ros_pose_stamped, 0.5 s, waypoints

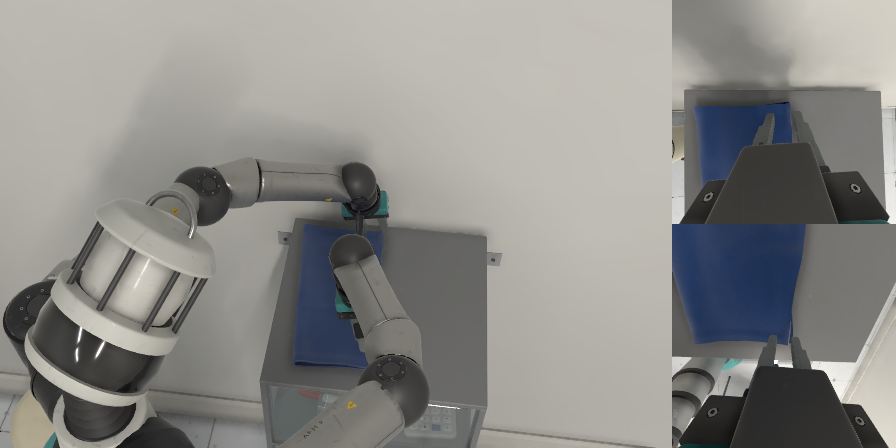R 465 53 933, 13 -12 -99, 74 -64 17, 20. L 639 257 936, 39 20 -90, 74 -65 18, 28. Camera -63 -511 2070, 42 53 -74, 79 -61 1
right_pose: {position: {x: 0.4650, y: 0.0526, z: 0.9334}, orientation: {x: 0.906, y: 0.414, z: 0.034, w: 0.079}}
right_gripper: {position: 0.0205}
left_pose: {position: {x: 0.6390, y: 0.2575, z: 0.9359}, orientation: {x: -0.881, y: -0.417, z: -0.224, w: 0.006}}
left_gripper: {position: 0.0280}

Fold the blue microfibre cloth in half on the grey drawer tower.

right_pose: {position: {x: 0.4356, y: 0.0780, z: 1.0054}, orientation: {x: 0.906, y: 0.413, z: 0.034, w: 0.080}}
right_gripper: {position: 0.0605}
left_pose: {position: {x: 0.6104, y: 0.2838, z: 1.0091}, orientation: {x: -0.881, y: -0.417, z: -0.224, w: 0.006}}
left_gripper: {position: 0.0600}
